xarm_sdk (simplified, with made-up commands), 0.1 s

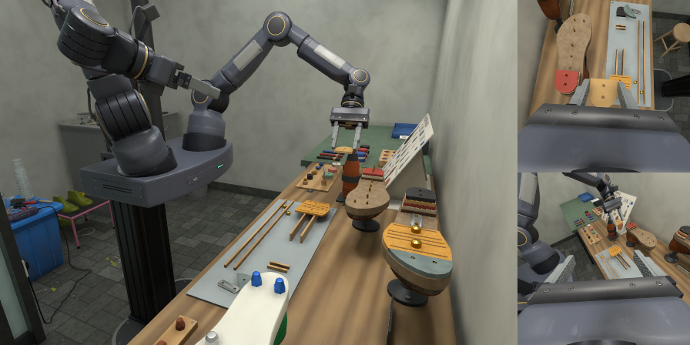R 317 -221 1203, 35 85 -41, 90 -42 -11, 110. L 568 141 1012, 0 -62 -78, -100 0 0, 51. Base. Camera 728 -788 1249, -41 85 -33, 90 43 -2
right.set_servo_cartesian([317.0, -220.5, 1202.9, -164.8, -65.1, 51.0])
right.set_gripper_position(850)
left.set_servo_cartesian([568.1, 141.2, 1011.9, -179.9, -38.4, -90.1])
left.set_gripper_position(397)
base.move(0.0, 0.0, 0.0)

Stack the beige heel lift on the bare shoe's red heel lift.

right.set_servo_cartesian([316.7, -220.4, 1203.0, -165.0, -65.1, 51.1])
left.set_servo_cartesian([592.0, 133.7, 1008.2, -179.9, -38.4, -90.1])
left.set_gripper_position(321)
base.move(-0.1, -0.1, 0.0)
